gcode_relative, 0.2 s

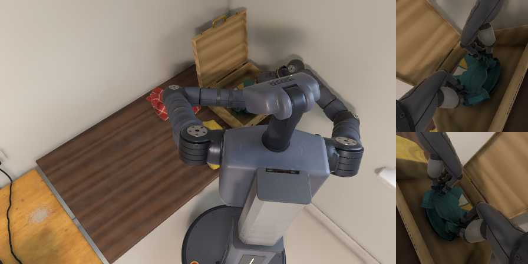R 592 -50 53, 1 4 -100, 25 97 4, 0, tips 17 37 125, 22 53 126, 5 50 124, -12 47 121, -28 49 109. L 499 36 54, 5 1 -100, -96 -28 -5, 0, tips 16 -42 125, 23 -56 127, 3 -52 125, -13 -47 122, -28 -49 109. Base. Camera -498 211 1266, 57 1 -82, 7 -100 4

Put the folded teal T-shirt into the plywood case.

T1 G91 G1 X2.8 Y1.4 Z-7.0
T2 G91 G1 X0.3 Y1.1 Z-7.2
